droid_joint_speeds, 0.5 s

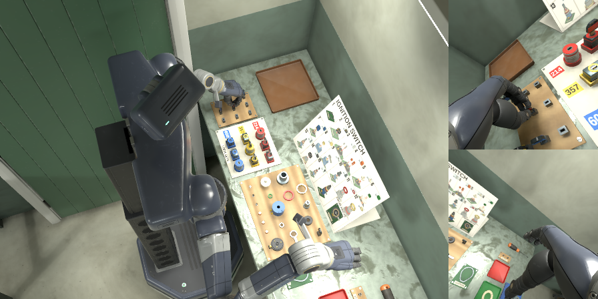R joints 92 80 -47 103 85 -97 5, 381 -445 445, 0 0 -100, 100 0 0, 96, tips 15 -12 123, 21 106 124, 4 106 125, -13 107 122, -28 104 102. L joints 9 -18 28 109 31 -64 -39, 336 339 60, 0 0 -100, -100 -1 0, 1, tips 15 -38 124, 23 -55 126, 6 -55 126, -9 -41 61, -21 -40 56. Torso joints 708. Base. Camera 23 -690 1838, 11 42 -90, 96 -29 -2

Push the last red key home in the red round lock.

[0.00, 0.00, 0.00, 0.00, 0.00, 0.00, 0.00, 0.00, 0.000, 0.000, 0.000, 0.000, 0.000, 0.000, 0.000, 0.000, 0.000, 0.000, 0.000, 0.000, 0.000, 0.000, 0.000, -0.10, 0.02, -0.28, 0.28, -0.34, -0.11, 0.50, 1.00, 0.000, 0.000, 0.000, 0.000, 0.000, 0.000, 0.000, 0.000, 0.000, -0.001, -0.002, -0.008, -0.002, -0.002, -0.007, 0.000, 0.000, 0.000, 0.000]
